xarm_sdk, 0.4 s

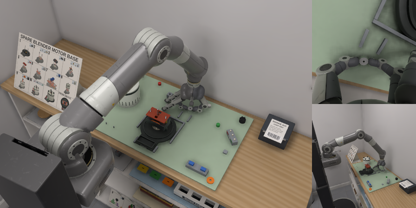R 686 -170 15, -1 3 -100, -26 97 3, 23, tips 0 -24 158, 30 125 157, 0 21 160, -30 121 160. Base. Camera -338 -505 1197, 61 31 -73, 43 -90 -2
arm.set_servo_cartesian([686.4, -170.1, 14.5, 178.0, 0.1, -165.1])
arm.set_gripper_position(126)
arm.move_thumb(0.0, -24.5, 157.9)
arm.move_index(30.3, 124.8, 156.8)
arm.move_middle(0.0, 21.4, 159.6)
arm.move_ring(-30.3, 120.9, 160.4)
base.move(0.0, 0.0, 0.0)

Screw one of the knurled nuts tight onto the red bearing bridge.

arm.set_servo_cartesian([686.4, -170.0, 14.4, 178.0, 0.1, -165.1])
arm.set_gripper_position(21)
arm.move_thumb(0.0, -19.5, 155.2)
arm.move_index(30.3, 117.3, 163.3)
arm.move_middle(0.0, 12.1, 156.2)
arm.move_ring(-30.3, 116.5, 164.2)
